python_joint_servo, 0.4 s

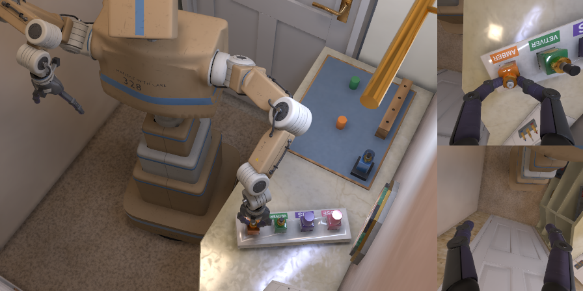R joints 159 28 -112 111 -84 59 75, 282 -226 1210, 0 0 -100, 0 100 0, 126, tips 0 -74 146, 0 74 147. L joints -50 136 26 97 -52 22 48, 393 433 934, 0 0 -100, -5 100 0, 20, tips 0 18 145, 0 -18 146. Torso joints 506. Base. Camera 981 519 2571, -45 -15 -88, -28 96 -2
right.servo_j([2.771, 0.482, -1.950, 1.941, -1.462, 1.028, 1.305])
right.gripper.move(0.126)
right.move_thumb(0.000, -0.074, 0.146)
right.move_index(0.000, 0.074, 0.147)
left.servo_j([-0.881, 2.369, 0.453, 1.698, -0.910, 0.385, 0.838])
left.gripper.move(0.020)
left.move_thumb(0.000, 0.018, 0.145)
left.move_index(0.000, -0.018, 0.146)
torso.move(0.506)
base.move(0.000, 0.000, 0.000)

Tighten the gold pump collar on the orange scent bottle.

right.servo_j([2.770, 0.484, -1.949, 1.944, -1.461, 1.027, 1.308])
left.servo_j([-0.842, 2.420, 0.345, 1.723, -0.799, 0.404, -0.073])
left.gripper.move(0.005)
left.move_thumb(0.000, 0.001, 0.139)
left.move_index(0.000, 0.006, 0.135)
